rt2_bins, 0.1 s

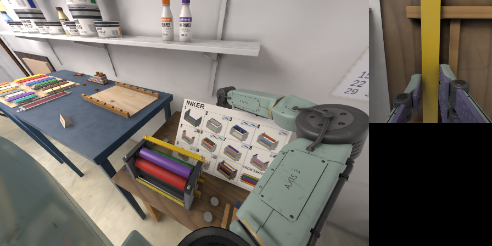R 774 156 850, 0 0 -100, 99 12 0, 20. Base. Head 32 39. Camera 228 45 1355, 65 41 -64, 53 -85 0

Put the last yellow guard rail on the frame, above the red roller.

0 128 128 135 128 128 128 255 128 128 128 128 128
